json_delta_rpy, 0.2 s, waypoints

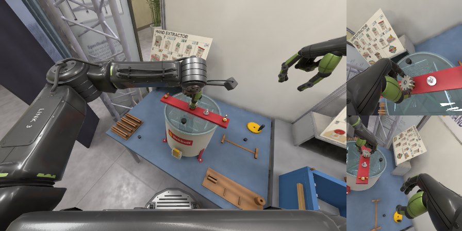R 401 -369 1191, 0 -1 -100, 90 43 -1, 36, tips 15 21 125, 24 73 125, 6 72 125, -10 40 66, -21 39 60. L 461 -91 1047, 1 0 -100, -98 21 -1, 18, tips 15 -24 124, 15 -69 125, 6 -45 63, -10 -43 56, -22 -42 51. Base. Camera 99 -3 1396, 64 0 -77, 0 -100 0

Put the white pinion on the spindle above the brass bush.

{"right": {"position": {"x": 0.0, "y": -0.2, "z": -0.1}, "thumb": {"thumb_x": 0.1, "thumb_y": -0.7, "thumb_z": 0.0}, "index": {"index_x": -0.2, "index_y": 0.3, "index_z": -0.1}, "middle": {"middle_x": 0.0, "middle_y": 0.5, "middle_z": 0.0}, "ring": {"ring_x": 0.0, "ring_y": 0.0, "ring_z": 0.1}, "little": {"little_x": 0.5, "little_y": 0.0, "little_z": -0.4}}, "left": {"position": {"x": 0.1, "y": 0.5, "z": -3.8}, "rotation": {"roll": 0.2, "pitch": 0.2, "yaw": -1.1}, "grip": 0.04, "thumb": {"thumb_x": 1.0, "thumb_y": -15.8, "thumb_z": -4.0}, "index": {"index_x": 2.4, "index_y": 16.5, "index_z": -4.9}, "middle": {"middle_x": 0.0, "middle_y": 0.0, "middle_z": -0.1}, "ring": {"ring_x": -0.1, "ring_y": -0.1, "ring_z": -0.3}, "little": {"little_x": 0.4, "little_y": 0.0, "little_z": 0.0}}, "base": {"forward": 0.0, "left": 0.2, "turn_left": 0.0}}
